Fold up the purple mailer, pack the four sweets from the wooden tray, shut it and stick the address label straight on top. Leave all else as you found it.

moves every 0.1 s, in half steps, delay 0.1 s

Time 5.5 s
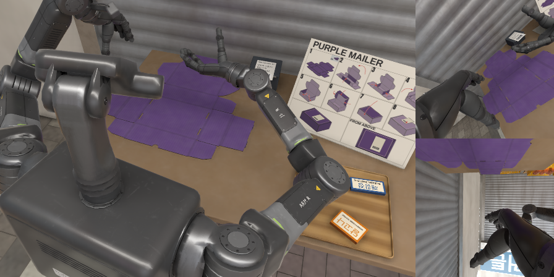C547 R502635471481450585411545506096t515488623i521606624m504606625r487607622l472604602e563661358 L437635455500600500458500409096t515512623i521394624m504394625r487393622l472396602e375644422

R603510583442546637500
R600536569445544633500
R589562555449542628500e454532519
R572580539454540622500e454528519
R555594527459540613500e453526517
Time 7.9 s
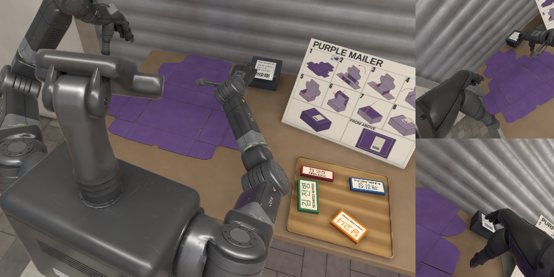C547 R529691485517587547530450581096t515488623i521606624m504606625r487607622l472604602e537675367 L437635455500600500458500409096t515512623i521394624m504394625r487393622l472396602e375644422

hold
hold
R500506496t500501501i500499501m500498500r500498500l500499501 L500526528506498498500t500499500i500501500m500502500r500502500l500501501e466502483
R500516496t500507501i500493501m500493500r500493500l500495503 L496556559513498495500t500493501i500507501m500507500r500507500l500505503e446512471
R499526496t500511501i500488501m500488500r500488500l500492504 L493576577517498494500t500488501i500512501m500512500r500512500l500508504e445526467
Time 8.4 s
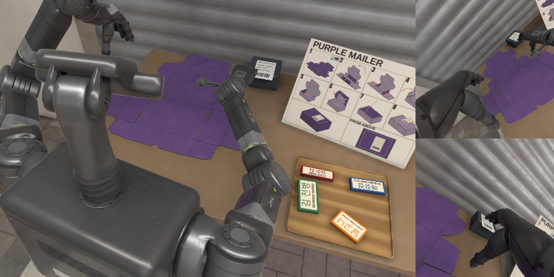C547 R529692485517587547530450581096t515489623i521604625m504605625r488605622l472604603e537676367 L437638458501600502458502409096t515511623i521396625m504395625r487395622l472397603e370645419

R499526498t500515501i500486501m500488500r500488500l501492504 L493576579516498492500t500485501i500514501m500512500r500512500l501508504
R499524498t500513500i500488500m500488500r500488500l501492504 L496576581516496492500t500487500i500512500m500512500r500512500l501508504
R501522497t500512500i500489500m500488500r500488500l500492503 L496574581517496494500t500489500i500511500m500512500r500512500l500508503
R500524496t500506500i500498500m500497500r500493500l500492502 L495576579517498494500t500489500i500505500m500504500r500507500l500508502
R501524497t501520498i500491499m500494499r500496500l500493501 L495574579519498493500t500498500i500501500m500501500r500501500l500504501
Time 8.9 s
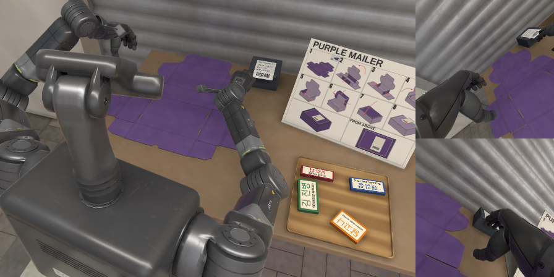C547 R529698485517587547530450581061t515509624i521584626m504586625r488585622l472590609e536678366 L436657479506599515461516409060t515491624i521416626m504415625r488415622l472410609e365654414

R501524497t500501500i500500499m500499500 L495576579519496493500t500498500i500501500m500501500r500502500l500504500
R501524497t500511499i500493500m500494500l500499500 L496576581519496493500t501486498i500509499m500506499r500502500l500502500
R501524497t499492501i500502501m500499501 L495576579517496494500t500501500i500502500m500502500
R501524497i500501500 L495578579517498494500t500504500m500501500
R501524497t500492500m500501500 L495578579517498494500i500496500
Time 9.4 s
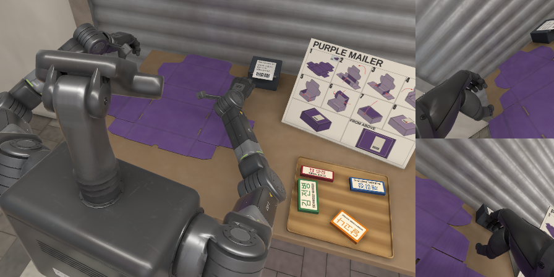C547 R529705485517587547530450581050t515516624i521580626m504582626r488583622l472585609e534680365 L434676499511595528464530412050t516484624i521420625m504418625r488417622l472415609e367663412

R500522496 L496580576519498493500
R500514496 L497584572519496493500
R499504498 L497590561519496493500
L496600542519496493500
L497600520517496494500
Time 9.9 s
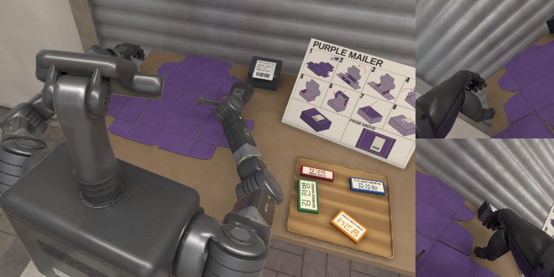C547 R529709485517587547530450581056t515511624i521582625m504582625r488583622l472585609e533681365 L433697518516590541468544416056t515488624i521418625m504417625r488417622l472415609e375673412

L500568504
hold
L501500497502500499500
hold
L501498497
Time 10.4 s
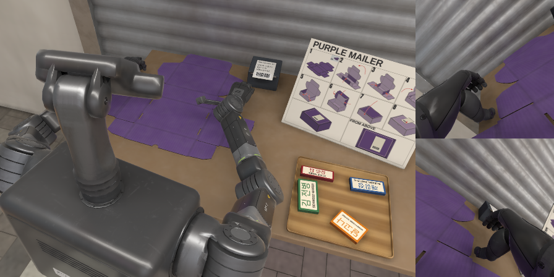C547 R529709485517586547530450581056t515511624i521582625m504582625r488583622l472585609e533681365 L433709520517587547470550419056t515488624i521418625m504417625r488417622l472415609e377678410

R500498496 L501498497
R500500494 L501498497
R502504493 L500502496
R500506496 L500504496
R501508497e499492503 L501508497
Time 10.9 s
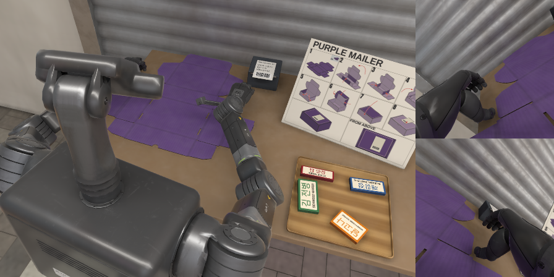C547 R529710484517586547529450581056t515511624i521582625m504582625r488583622l472585609e533682364 L433710519517587547470550419056t515488624i521418625m504417625r488417622l472415609e377679410

R499510498e501490504 L501508497
R501510497e504490505 L501510497
R501514497e504496505 L501512497
R504496499e496500501 L502496499
Rt501497501 Lt500503500
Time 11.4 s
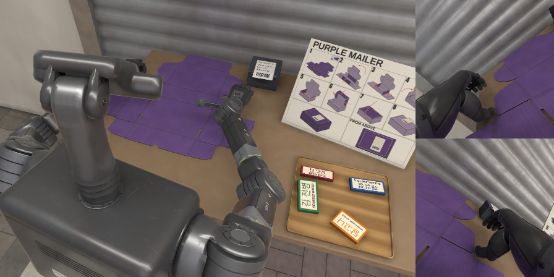C547 R528711484517586547529450581053t514514624i521582625m504582625r488583622l472585609e534680365 L433711519517587547470550419054t515486624i521418625m504417625r488417622l472415609e378679410

Rt500496501
Rt500499500
Rt500499500 Lt500502501
Rt500498500
R500500496 L500498494
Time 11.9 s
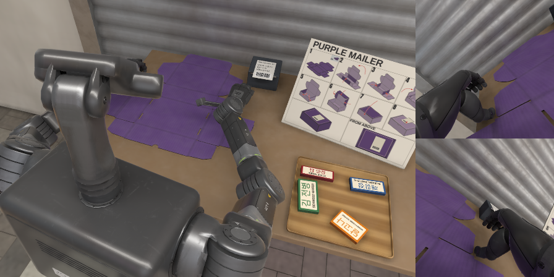C547 R528710484517587547530450581055t515512624i521582625m504582625r488583622l472585609e534681364 L433711519517587547470550419056t515488624i521418625m504417625r488417622l472415609e378679410

R496502495 L498500490
R493504488 L497500482
R490502480t500496500 L492500473t499503500
R491502469498498501500 L491500463498502501500t499504500
R488502462494492502500t500494500 L488502455494504502500
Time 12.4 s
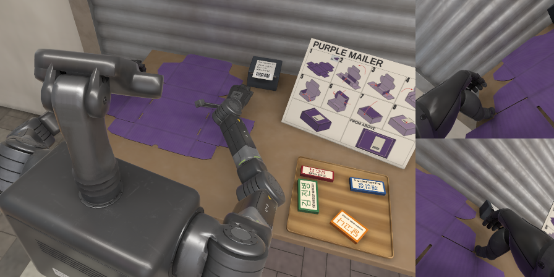C547 R527711482517586547529450581053t515514624i521582625m504582625r488583622l472585609e535683362 L432711516517587547470550419054t515487625i521418625m504417625r488417622l472415609e374680406

R484502457491488503500 L487502447493508505500t500505499
R482502451490488502500t500493500 L482502440491510505500
R480502446490488502500 L480502435491510505500t500506499
R478502442490486502500t500493500 L481502430491508505500t500505500
R477502438488486502500 L482502428491508503500t500505500
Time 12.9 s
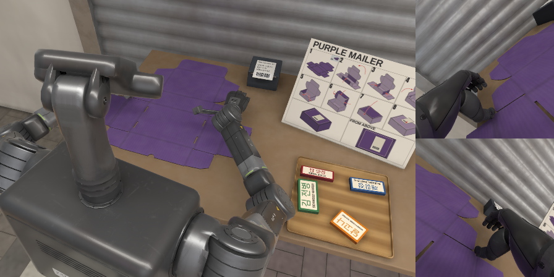C547 R522711471512590542523456587055t515512624i521582625m504582625r488583622l472585609e542688355 L428711502517590540463544418055t515488624i521418625m504417625r488417622l472415609e361676400

R476502436488486502500 L481502426491508503500
R475504433488486502500e532510467 L479502427491510503500t500505501
R475504433490486502500e532508467 L478502425489510506500
R475502433490486502500e531508467 L478502425489510506500
R475502433490486502500t500497500e527508469 L481502426491508503500
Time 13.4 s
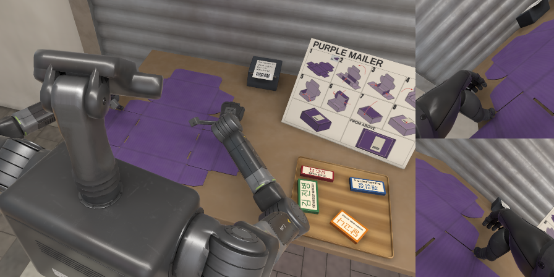C547 R516712455506593535513464593057t515510624i521582625m504582625r488583622l472585609e550690347 L423712485516593532456536418056t515489625i521418625m504417625r488417622l472415609e348667393

R476502434488486502500 L482504430491508503500t501505500
R479502437488488502500 L484504433491510503500
R481502443493490503500t500498500 L486504439491508503500
R483500449496494501500 L485502444494504502500
R485500454t500499500 L488502449
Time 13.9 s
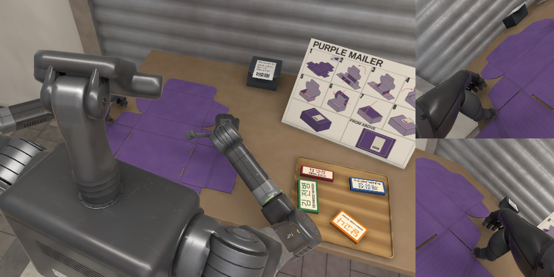C547 R511712440501596528504472596058t515510624i521582625m504582625r488583622l472585609e554692339 L419712469515596524450528418056t515489625i521418625m504417625r488417622l472415609e340654387

R489500459 L488502457
R493498470t500499500 L493502470
Rt500500501 L496502484
hold
R500500500
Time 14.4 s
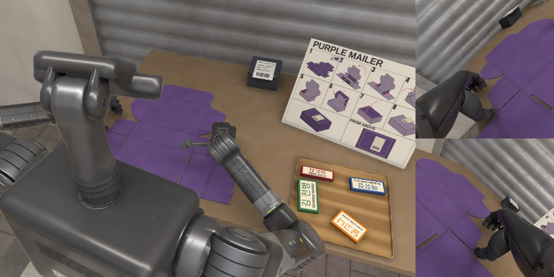C547 R509712433501596528504472596057t515510625i521582625m504582625r488583622l472585609e555694336 L416712461515596524449528418057t515489625i521418625m504417625r488417622l472415609e337647386

R500500500t500501500
R500494500t500499499i500497500m500497500r500497500l500498500 L502496499500502500500t500500499i500503500m500503500r500503500l500502500
R501464497t500505499i500492500m500492500r500492500l500492500 L501466497495510504500t500493500i500508500m500508500r500508500l500508500
R500430494t500510500i500488501m500488500r500488500l500489500e511474524 L501430497491518510500t500488500i500512500m500512500r500512500l500511500
R494412477t500512500i500495500m500495500r500493500l500490500 L499408481489524511500t500488500i500507500m500507500r500505500l500510500
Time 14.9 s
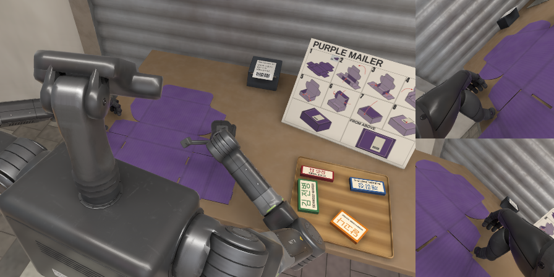C547 R508706433501596528504472596045t515514624i521574625m504574625r488575622l472577609e556692338 L416707461513597520444524421043t515483624i521425625m504425625r488425622l472423609e337641387

R488416457t500510500i500495500m500495500r500495500l500496500 L495414459487526511500t500497500i500505500m500505500r500505500l500504500
R480424439t501507499i500494499m500496499r500497500l500498500 L491422441485526512500t500497500l500502500e502372482
R477434434t501500500i500498500m500498500r500498500 L489430436485526512500m500501500e508376476
R484458452t500504500i500498500m500499500 L493456452490518508500t500488498i500506499m500503499
R494480479t501514497i500494499m500496499 Lt500499500i500501500m500501500
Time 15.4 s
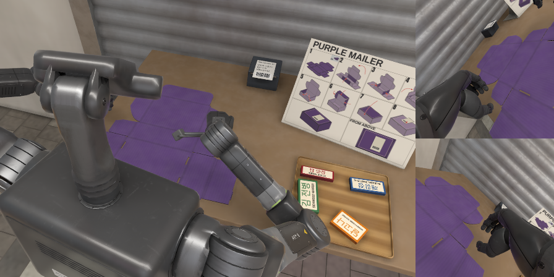C547 R504689421501596528504472596030t515524624i521568625m504570625r488570622l472572609e558688341 L414689449506599508427510432028t515474624i521432625m504430625r488430622l472428609e338614383

Rt499500500i500501500m500499500 Li500499500
Rm500501500
L502498499
hold
hold
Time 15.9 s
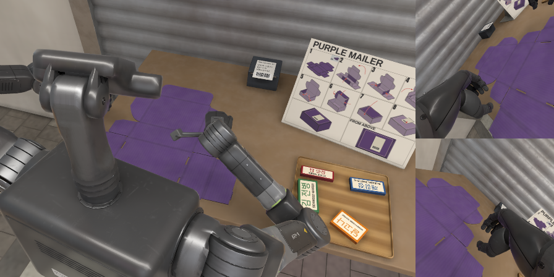C547 R504689420501596527504472596030t514525624i521569625m504569625r488570622l472572609e558688341 L414689448506600507427509433030t515476624i521431625m504431625r488430622l472428609e338614382

R502500499t501500500 L503496497
L503494497
L503496497
hold
hold
L501498497 B499502500
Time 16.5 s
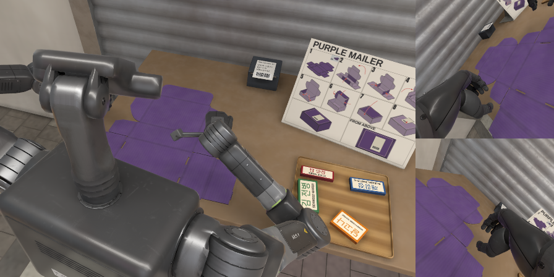C547 R504689420501596528504472596030t515524624i521569625m504569625r488570622l472572609e558688341 L414689448506600507427509432030t515476624i521431625m504431625r488430622l472428609e338613382

B497510499
R499498498500502500500 B492523497
B487536496
B484546495
L491500499499500498500 B483551494
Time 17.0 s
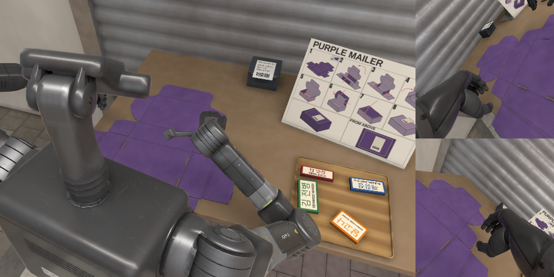C547 R494689421501596527505473596030t515524624i521569625m504569625r488570622l472572609e543688342 L404689449506600507426509433030t515476624i521431625m504431625r488430622l472428609e324613385

B483549494
B485541495
B489530497
B495517498
hold
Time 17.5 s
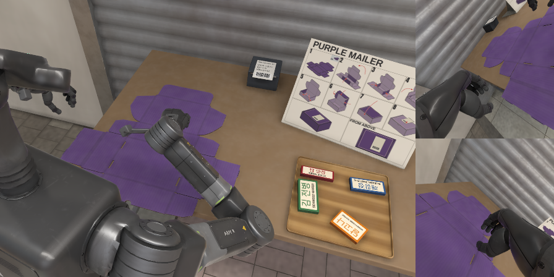C547 R472689423502596527507472596030t515524624i521569625m504569625r488570622l472572609e524688342 L382689453507600506425510434030t515476624i521431625m504431625r488430622l472428609e305613389

hold
hold
hold
hold
hold
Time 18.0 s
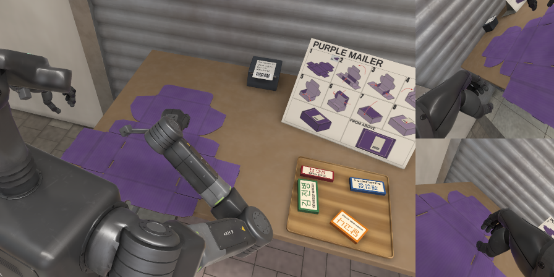C547 R472689423502596527507473596030t515524624i521569625m504569625r488570622l472572609e523688343 L383689453507600506425509435030t515476624i521431625m504431625r488430622l472428609e305613389

hold
hold
R501500480504498500500 L515500505501506502500t500496500i500502500m500503500r500504500l500503500
R499500462507494502500 L526502514501512502500t500495500i500504500m500505500r500505500l500505500
R499502451510492503500 L533502520499516503500t500495500r500505500l500505500
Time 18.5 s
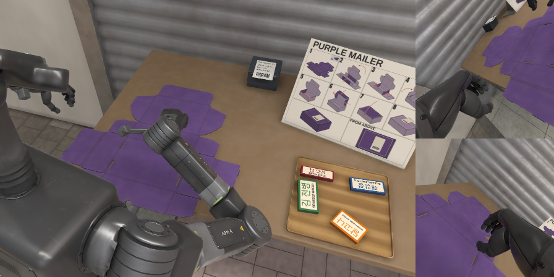C547 R472689421502596529506471595030t515524624i521569625m504569625r488570622l472572609e525689339 L384689454506600506423509436027t515474624i521432625m504433625r488432622l472430609e305619391

R502502452510494503500 L533500520499518503500t500495500i500504500m500505500r500505500l500506500e498664522
R503504445513490501500 L534502524499518503500t500496500i500504500m500505500r500505500l500506500e522706526
R502506435518486504500 L545504528501522502500t500496500i500504500m500505500r500505500l500506500e553692538
R505506432523482504500 L557502532500528504500t499496500i500504500m500505500r500505500l500506500
R510508447526480507500 L566504535500532506500t499496500i500504500m500505500r500505500l500506500
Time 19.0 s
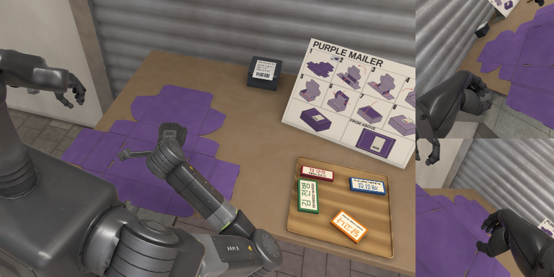C547 R472690408496592540498460592030t515524624i521569625m504569625r488570622l472572609e531692320 L393691460506600504414507450013t515467624i521438625m504441625r488440622l472439609e313659400

R518506461530478506500 L570504540500536506500t500495500i500504500m500505500r500505500l500506500
R525508465531478508500 L571506542500536506500t500495500i500504500m500505500r500506500l501505500
R526510454531476508500 L569506543500536506500t500495500i500504500m500505500r500505500
R524512433531476508500 L568506541500534504500t500495500i500505500
R514516416530478506500e502444356 L566504540500534504500i500505500
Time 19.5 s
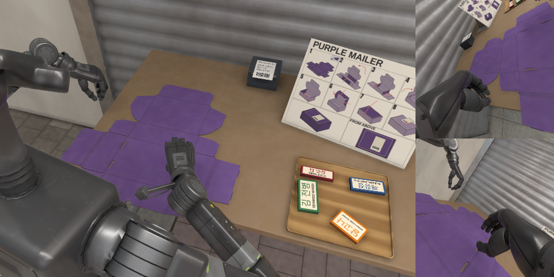C547 R476692398482578559486438577030t515524624i521569625m504569625r488570622l472572609e540684288 L410692470502600502402502478000t515460625i521445625m504448625r488448622l473447610e336670416

R490522410525480505500 L557504532500530504500t500498499i500501500
R470526413521482505500 L548502527501524504500t501486495i499506497m500504498
R456530416521484505500 L543504524501522504500t503472487i499514494m500508496
R447534415520484503500 L545502528501522504500t503475489i499513495m500507497
R442546424523484504500 L550506531500526504500t502486494i499508497m501504498
